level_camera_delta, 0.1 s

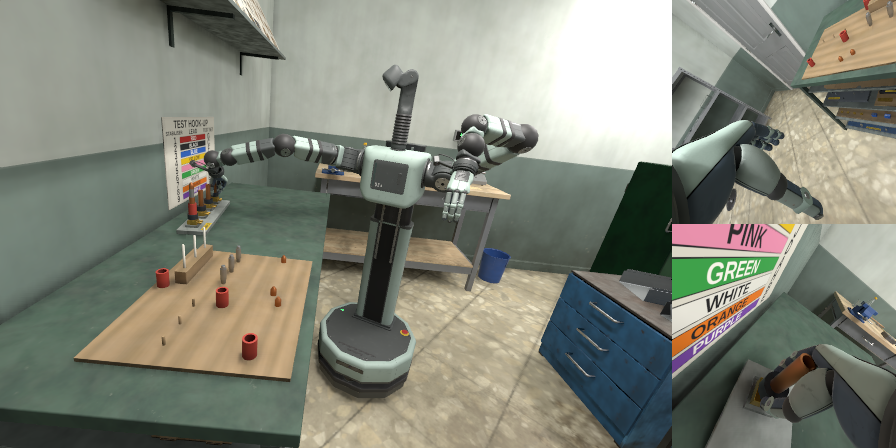R -511 390 1335, -24 97 3, 19 1 98, 29, tips 13 17 105, 20 59 105, 5 59 104, -9 36 47. L 332 213 780, 0 100 0, 41 0 91, 81, tips 13 10 103, 18 -89 104, 3 -89 105, -11 -90 102. Base. Camera 455, 4 34 94, 99 -11 0

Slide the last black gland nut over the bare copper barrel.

R500500500500496500486t500502500i500499500m500499500r500499500 L499500500500500500500 B500500500
